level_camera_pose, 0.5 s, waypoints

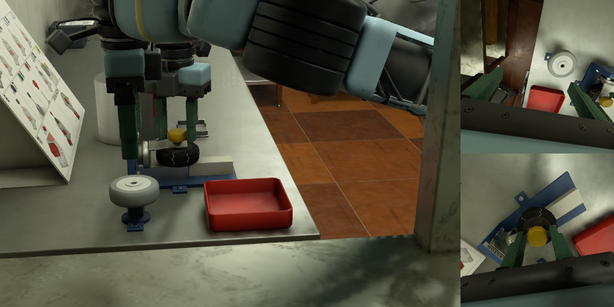R -94 368 1045, -1 100 0, 96 0 -29, 41. L -135 291 825, 1 100 -1, -10 1 100, 110. Camera 451, 0 36 93, 100 1 0
R476592511499600500596500471041 L466573456501600499490501600110

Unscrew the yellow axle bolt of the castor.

R476592511500600500516500401041
